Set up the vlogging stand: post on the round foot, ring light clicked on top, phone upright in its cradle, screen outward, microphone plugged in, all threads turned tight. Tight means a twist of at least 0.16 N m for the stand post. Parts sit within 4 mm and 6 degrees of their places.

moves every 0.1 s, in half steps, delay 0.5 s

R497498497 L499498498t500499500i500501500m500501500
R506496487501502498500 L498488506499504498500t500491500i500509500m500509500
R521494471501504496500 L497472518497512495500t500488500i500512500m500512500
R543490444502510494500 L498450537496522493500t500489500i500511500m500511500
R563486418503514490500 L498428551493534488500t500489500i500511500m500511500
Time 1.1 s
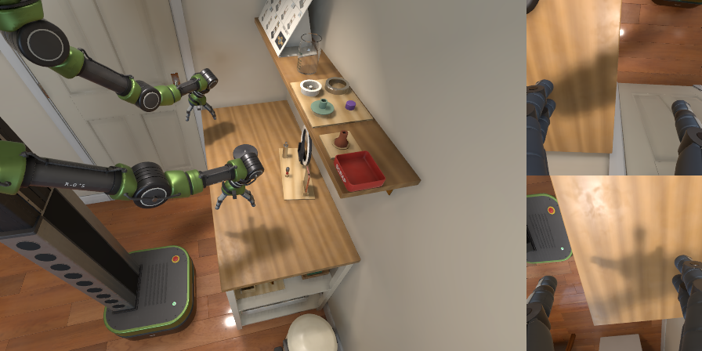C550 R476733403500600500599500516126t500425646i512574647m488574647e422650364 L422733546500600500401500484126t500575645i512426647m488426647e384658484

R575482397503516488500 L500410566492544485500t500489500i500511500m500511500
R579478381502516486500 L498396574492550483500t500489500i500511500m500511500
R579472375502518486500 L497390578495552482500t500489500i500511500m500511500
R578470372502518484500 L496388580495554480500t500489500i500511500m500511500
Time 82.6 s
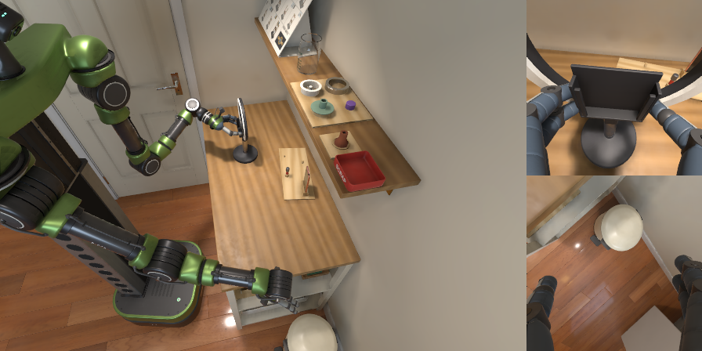C550 R517764317529595494589471464126t500425646i512574647m488574647e432694328 L474723514587545519521501402073t500545645i512454646m488454646e374722453

L502506502
L502498502
L500492502
L498492502
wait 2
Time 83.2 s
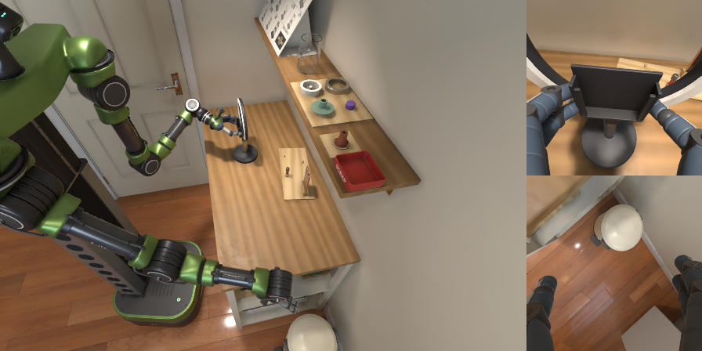C550 R517764317529595494588471464126t500425646i512574647m488574647e432694328 L474723513587545519521501402073t500545645i512454646m488454646e374722453

L496496500t500469493i500526496m500526496
L496498500t500489499i500509500m500509500
Lt500501500i500499500m500499500
L492498498t500502500i500498500m500498500
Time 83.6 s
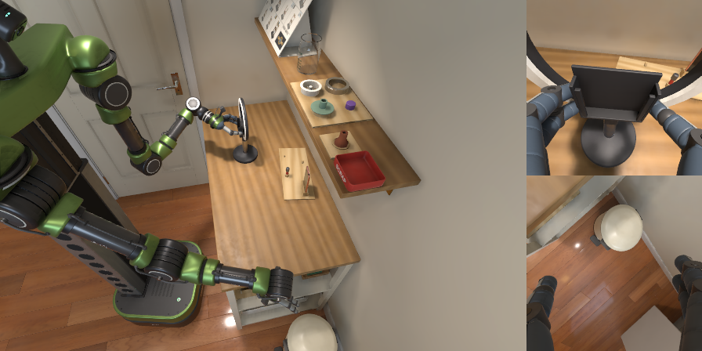C550 R517764317529595494589471464126t500425646i512574647m488574647e432694328 L475723514586547519521501402073t500545645i512455646m488455646e374722454

L478498495t500502500i500497500m500497500
L460500492t500503500i500496500m500496500
L449500487t500512500i500489500m500489500
L447500483t500515501i500487500m500486500
L456506469498502498500m500490500
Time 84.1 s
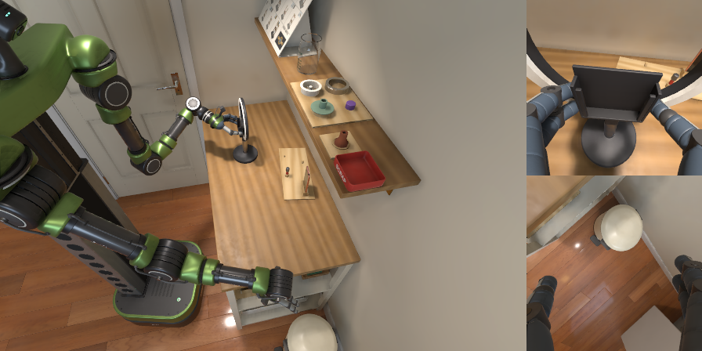C550 R517764317529595494589471464126t500425646i512574647m488574647e431694328 L475723514586547519521501402078t500548645i512453647m488453647e374722454

L469512454496502494500
L484522427493506490500t500501500
L500530404491508487500
L514534393489510485500
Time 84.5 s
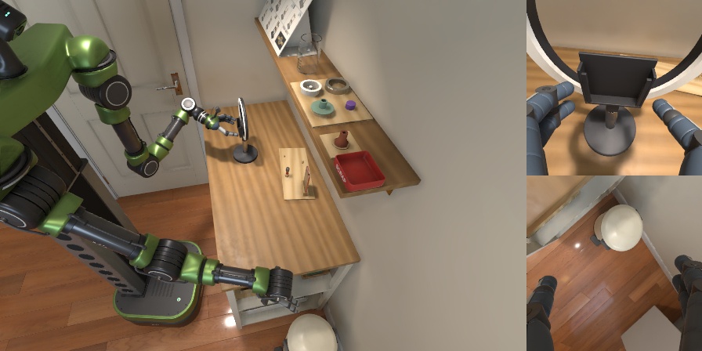C550 R517764317529595494589471464126t500425646i512574647m488574647e431694328 L468723512586547519521501402093t500555645i512445647m488445647e372722450

L526536393489512485500
L538534404491514483500
L549532417493514484500
L564528430495512484500
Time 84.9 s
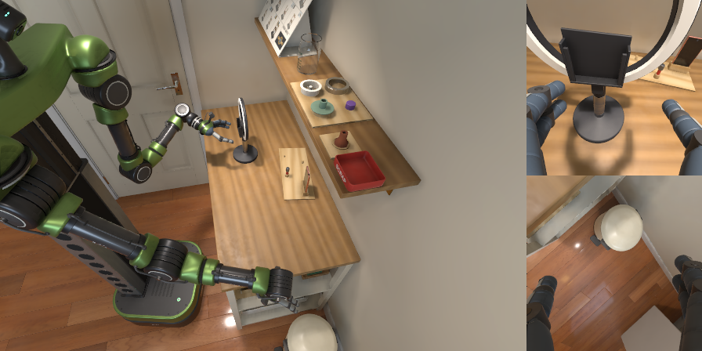C550 R517764317529595494589471464126t500425646i512574647m488574647e431694328 L463726503589543516519497402108t500563645i512438647m488438647e367722442

L578524436497510482500
L592522441501508480500
L604520442503506480500
L617518445505504478500
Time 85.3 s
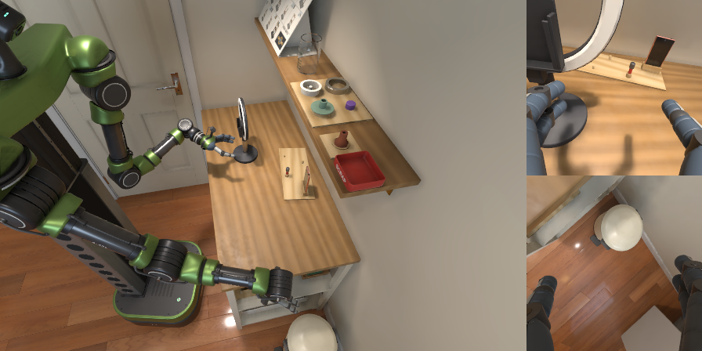C550 R517764317529595494589471464126t500425646i512574647m488574647e431694328 L470732482594534506510489401108t500563645i512438647m488438647e357719434

L627516445505504478500
L635512448507502478500
L637508450509500480500
L639506450511498483500
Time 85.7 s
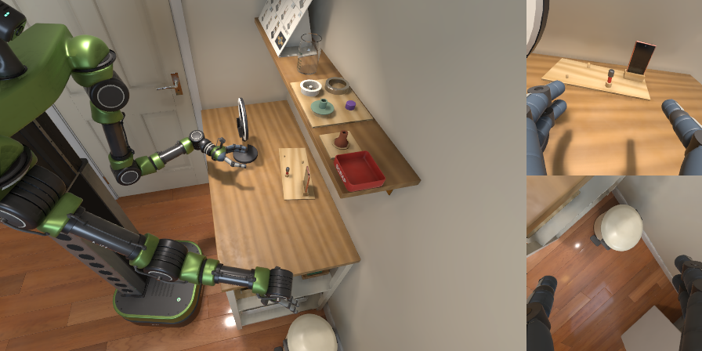C550 R517764317529595494589471464126t500425646i512574647m488574647e432694328 L487737471597523501504488401108t500563645i512438647m488438647e359721442

L637504452511498485500
L629502457511496487500
L614502465509496490500
L587500477506498494500
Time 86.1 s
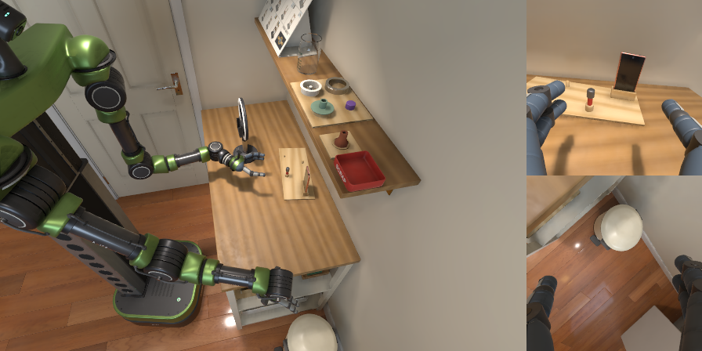C550 R517764317529595494589471464126t500425646i512574647m488574647e431694328 L508739462599512500501492400108t500563645i512438647m488438647e369722449

L559498487
L530496496
L510496501500500500500
hold
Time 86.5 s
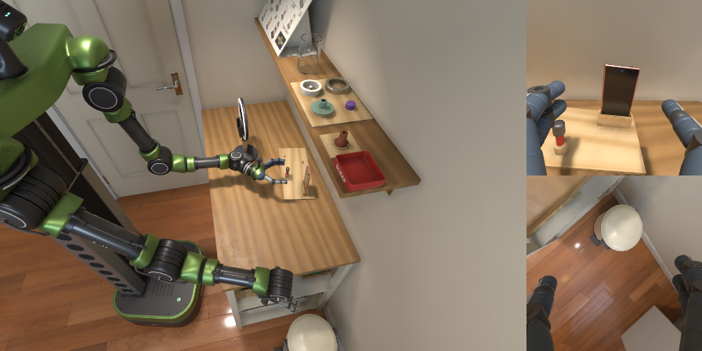C550 R517764317529595494589471464126t500425646i512574647m488574647e431694328 L534741453600501503503498400108t500563645i512438647m488438647e395719454

hold
hold
L508500500t500496500i500504500m500503500
L516500501t500495500i500505500m500504500
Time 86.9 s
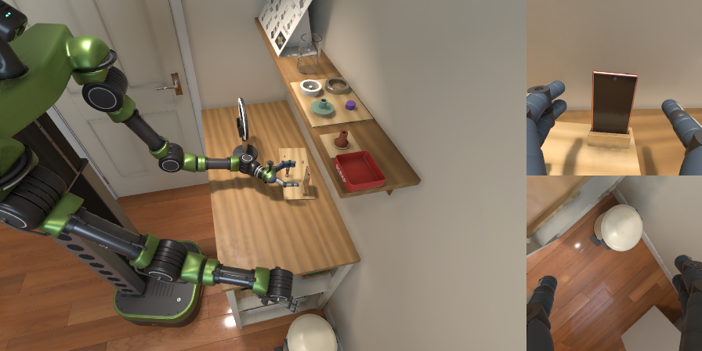C550 R517764317529595494589471464126t500425646i512574647m488574647e431694328 L542741451600500503503500400108t500563645i512438647m488438647e403717455

L520500499t500495500i500505500m500504500
L520500499t500495500i500505500m500504500
L520498499t500495500i500505500m500504500
L520500501m500504500
L520498501t500496500i500503500
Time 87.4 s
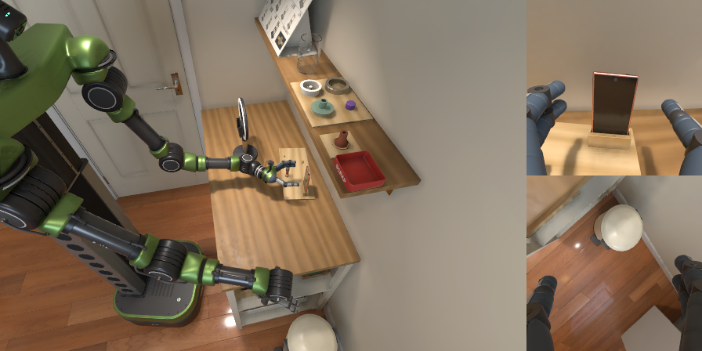C550 R517764317529595494589471464126t500425646i512574647m488574647e431694328 L543741451600500503503500400104t500561645i512440647m488440647e405716455

L520500501t500490501i500507501m500507501
L518500499t500500501i500501500m500502500
L518498499t500503500i500499500
L518498501
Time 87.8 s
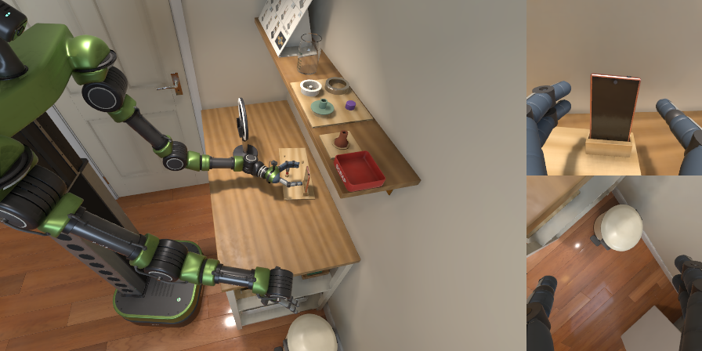C550 R517764317529595494589471464126t500425646i512574647m488574647e431694328 L547741451600500503503500400094t500556645i512446647m488444647e409714455

L518498501i500498500
L516500501
L514498499
L512500501
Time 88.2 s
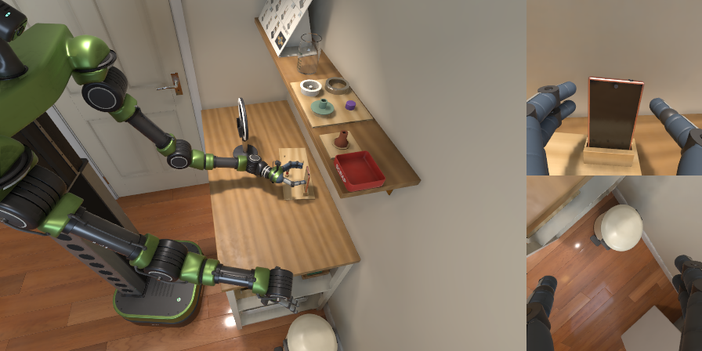C550 R517764317529595494589471464126t500425646i512574647m488574647e431694328 L551741451600500503503500400082t500549646i512450647m488449647e413712456

L512498501
hold
L502498500
hold
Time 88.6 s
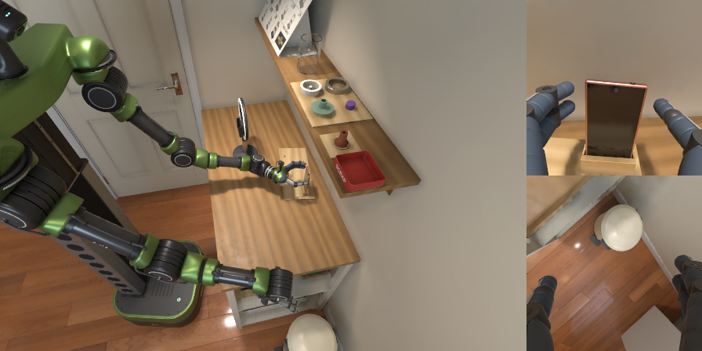C550 R517764317529595494589471464126t500425646i512574647m488574647e431694328 L555742451600500503503500400089t500554646i512448647m488448647e419709456

hold
hold
Lt500496500i500503500m500504500
Li500504500
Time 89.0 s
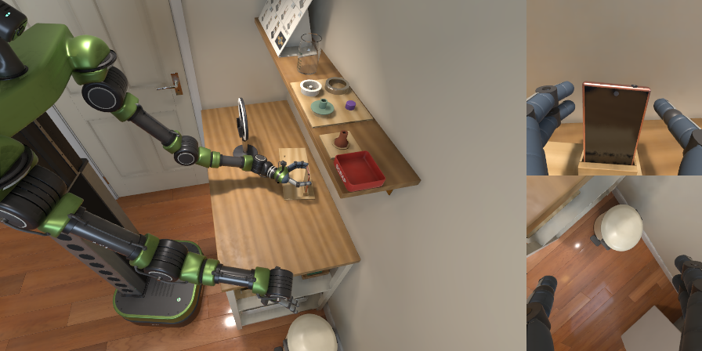C550 R517764317529595494589471464126t500425646i512574647m488574647e431694328 L557742451600500503503500400089t500554646i512448647m488448647e421708457

Lt500495500i500504500m500505500
Lt500495500i500504500m500505500
Lt500495500i500505500m500505500
Lt500495500m500505500
Lt500495500i500505500m500505500
Lt500495500i500505500m500505500
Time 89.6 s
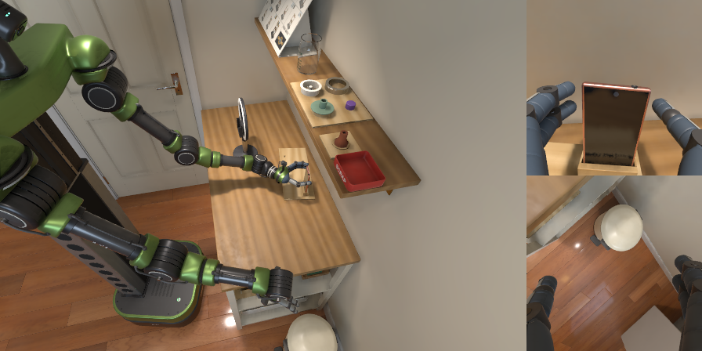C550 R517764317529595494589471464126t500425646i512574647m488574647e431694329 L557742451600500503503500400084t500551646i512450647m488451647e422708457

Lt500501500i500505500m500505500
Lt500501500i500505500m500500499
Lt500494500i500503500m500503500
Lt500484498i500508499m500509499
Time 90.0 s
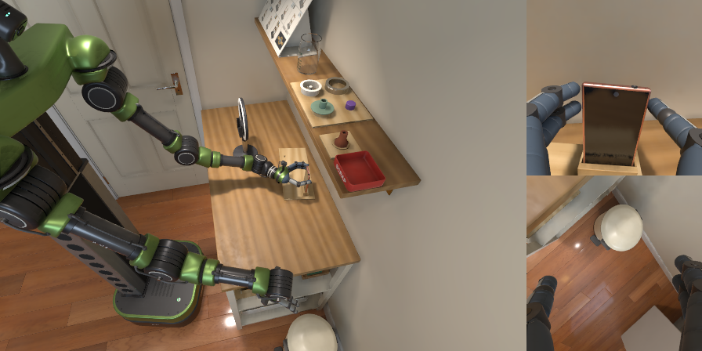C550 R517764317529595494589471464126t500425646i512574647m488574647e431694328 L557742451600500503503500400073t500546646i512455647m488456647e422708457

Lt500476496i500514498m500516498
Lt500476495i500517497m500517497
Lt500476495i500519497m500520497
hold
hold
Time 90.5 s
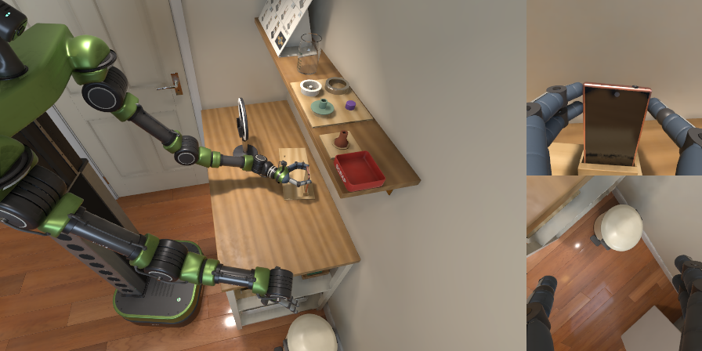C550 R517764317529595494589471464126t500425646i512574647m488574647e431694328 L557742451600500503503500400067t500543646i512459647m488459647e422708457

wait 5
L498490500
L496482500
L498472500
L496470500
L496468500
L496468500500500498500
L498464500
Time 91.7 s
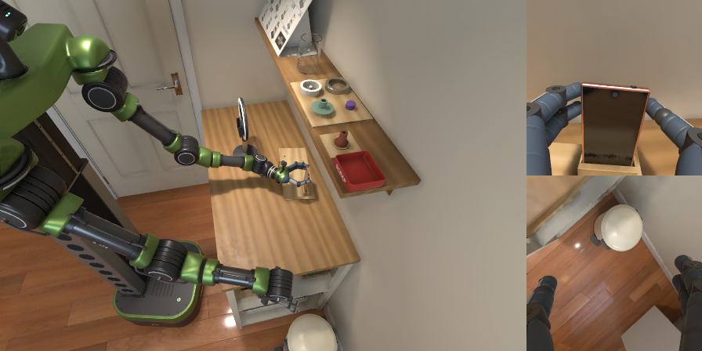C550 R517764317529595494589471464126t500425646i512574647m488574647e431694328 L557741451600500503503500400065t500541645i512459647m488459646e421708457

L496462500
L488460501
L478458505
L457454510500500498500
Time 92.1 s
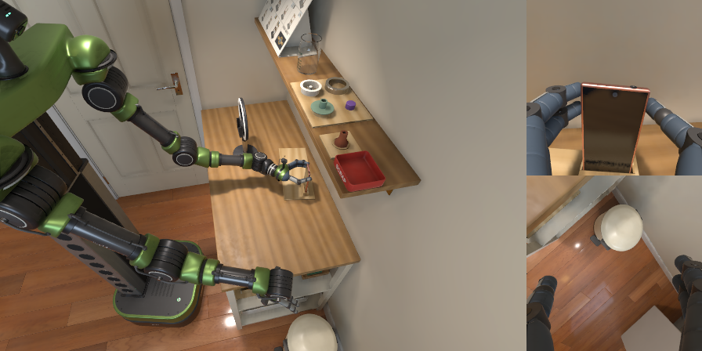C550 R517764317529595494589471464126t500425646i512574647m488574647e431694328 L557736451600500503503500400065t500541645i512459647m488459646e418709456

L437452514498500496500
L421452519
L413450521498498496500
L409450521
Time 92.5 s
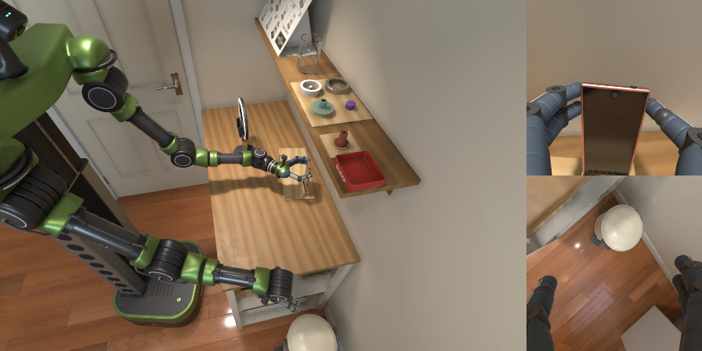C550 R517764317529595494589471464126t500425646i512574647m488574647e431694329 L556730452600500503503500400065t500541645i512459647m488459646e415711456

L407450521500498498500
L398446526
L390440528500496500500
L380434533
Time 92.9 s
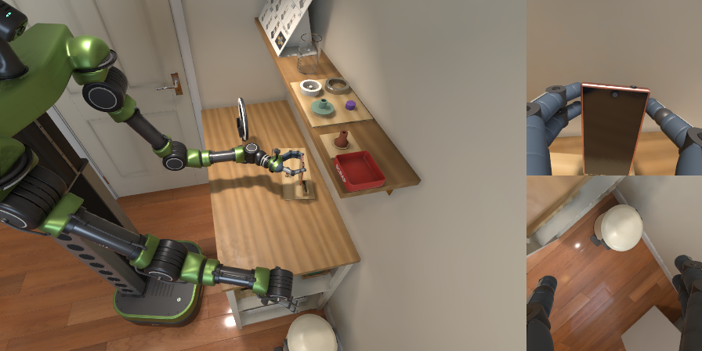C550 R517764317529595494589471464126t500425646i512574647m488574647e431694328 L547723454600499503503499400065t500541645i512459647m488459646e405716456

L374432533498494502500
L372432535498494502500
L376434537496494504500
L383438541496494504500
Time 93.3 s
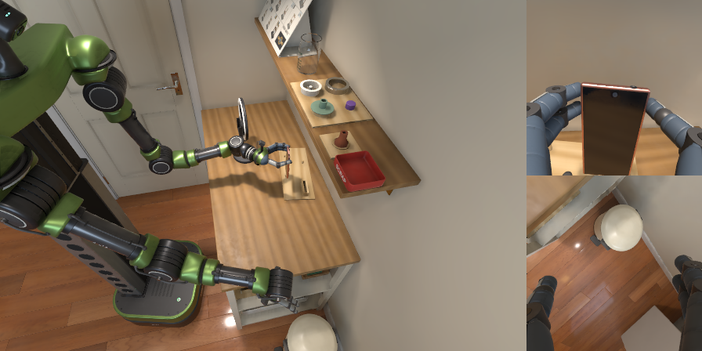C550 R517764317529595494589471464126t500425646i512574647m488574647e431694328 L528713459600498504504499400065t500541645i512459647m488459646e385721453

L393442546496492504500
L403448550498490504500
L413450557498490504500
L424454568500490502500
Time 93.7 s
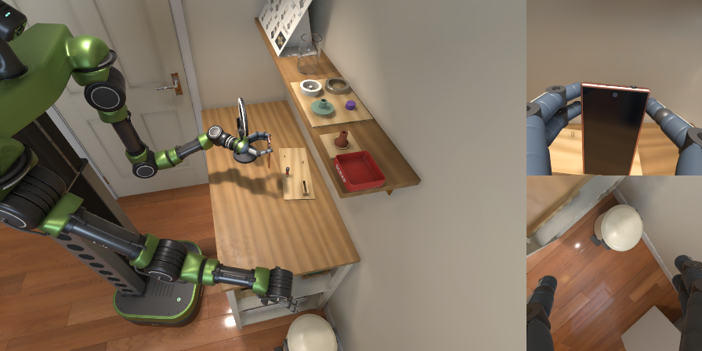C550 R517764317529595494589471464126t500425646i512574647m488574647e431694328 L505701465600500508508498400065t500541645i512459647m488459646e367722448

L435456578500490500500
L451462587502490498500
L463466592502490498500
L475474589504492498500
